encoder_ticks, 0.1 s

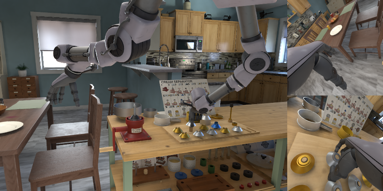R joints -23 23 70 -23 -41 105, 228 -550 850, 6 2 -100, 25 -97 -1, 29, tips 16 16 109, 24 76 110, 5 44 68, -12 41 60, -27 38 55. L joints 34 -19 55 157 54 -167, 641 -27 1046, 0 0 -100, -100 0 0, 96, tips 15 12 123, 26 -105 124, 5 -106 125, -16 -106 122, -40 -102 103. Torso joints 712. Base. Camera -34 564 1241, 45 -87 -19, -89 -46 0
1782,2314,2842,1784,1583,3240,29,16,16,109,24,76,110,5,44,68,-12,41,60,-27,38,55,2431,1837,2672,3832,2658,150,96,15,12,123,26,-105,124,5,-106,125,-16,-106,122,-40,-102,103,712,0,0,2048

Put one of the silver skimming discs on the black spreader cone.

1760,2322,2960,1824,1495,3201,14,16,19,109,24,73,109,5,44,67,-11,41,60,-27,38,55,2432,1837,2671,3831,2658,150,96,15,12,123,26,-105,124,5,-106,125,-16,-106,122,-40,-102,103,712,0,0,2048
